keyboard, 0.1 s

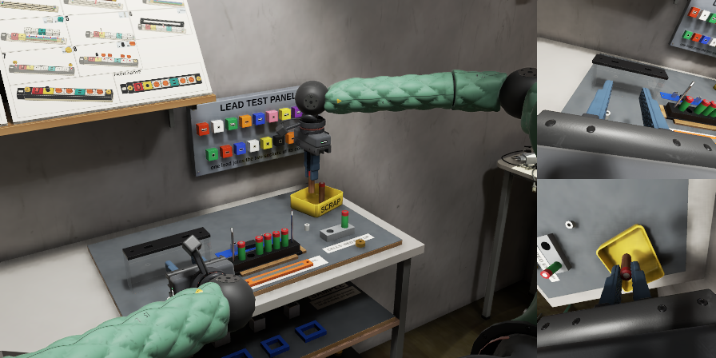R 101 537 1309, 0 100 0, -48 0 88, 15. L -180 534 865, -49 17 86, 87 0 49, 41. Camera 656, -1 39 92, 100 3 0

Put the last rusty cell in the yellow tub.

R> d1 f9 x8
